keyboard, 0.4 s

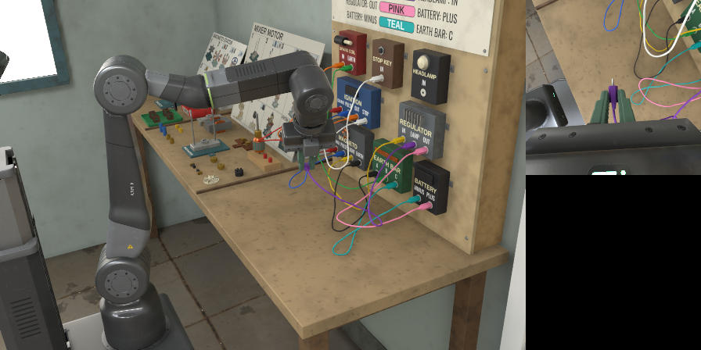R 70 507 1143, -3 89 45, 100 0 8, 13. Base. Camera 1541, -3 42 91, 100 6 0

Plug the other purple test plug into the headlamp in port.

> d65 r56 w10 i3 e23 l1 x13
